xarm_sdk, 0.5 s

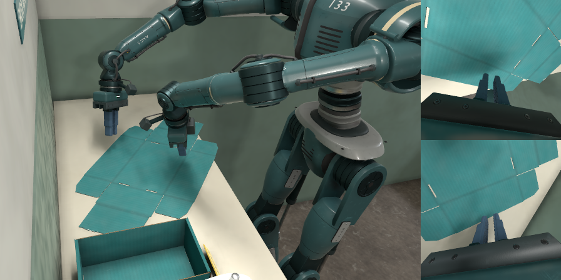R 592 -244 73, 9 33 -94, 67 68 30, 13. L 408 -109 68, -24 -22 -95, -30 -91 28, 13. Base. Camera 702 772 694, -33 -78 -54, -93 35 8
right.set_servo_cartesian([591.5, -244.0, 73.1, 162.1, -9.0, 138.5])
right.set_gripper_position(103)
left.set_servo_cartesian([408.1, -108.8, 68.1, 163.3, 8.6, -20.7])
left.set_gripper_position(99)
base.move(0.0, 0.0, 0.0)

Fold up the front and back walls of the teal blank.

right.set_servo_cartesian([578.7, -261.3, 25.6, 179.8, 0.9, 144.3])
left.set_servo_cartesian([399.9, -138.2, 24.4, 179.5, -0.2, -36.1])
base.move(-0.1, 0.0, 0.0)
